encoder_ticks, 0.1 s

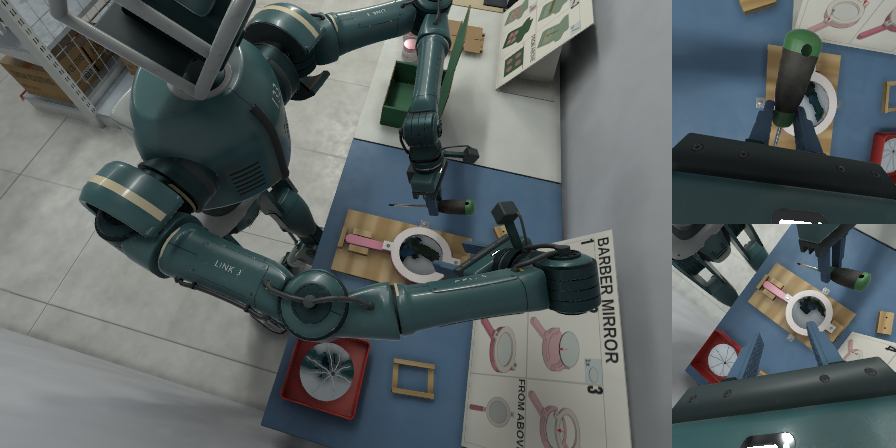R joints 95 2 -79 36 -62 114 -105, 509 -8 280, -50 27 -82, 49 87 -1, 58. L joints 95 52 -102 126 -116 70 -96, 445 164 145, 41 -10 -91, 6 -99 13, 26. Torso joints 411. Base. Camera 428 -308 856, -20 40 -89, 89 46 1
3132,2065,1147,2462,1344,3341,851,58,3124,2643,887,3478,731,2844,954,26,411,0,0,2048

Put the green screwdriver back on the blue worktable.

3131,2066,1146,2463,1344,3341,851,58,3119,2691,892,3416,845,2880,938,0,410,0,0,2048
